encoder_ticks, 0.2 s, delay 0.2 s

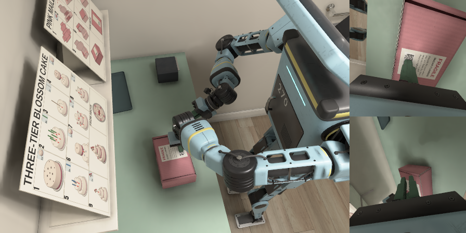R joints 47 40 -72 128 3 -81 -19, 426 -125 137, 77 11 -63, -63 -8 -78, 8. L joints 91 3 -110 72 88 -69 -13, 468 -14 83, 4 1 -100, 99 12 4, 0. Torso joints 520. Base. Camera 558 560 1184, -6 -56 -83, -99 12 0
2585,2504,1231,3508,2086,1127,1836,8,3087,2087,799,2872,3051,1265,1905,0,520,0,0,2048

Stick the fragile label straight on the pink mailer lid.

2623,2546,1275,3546,2162,1119,1812,48,3155,2146,809,2983,3061,1241,1945,47,519,0,0,2048
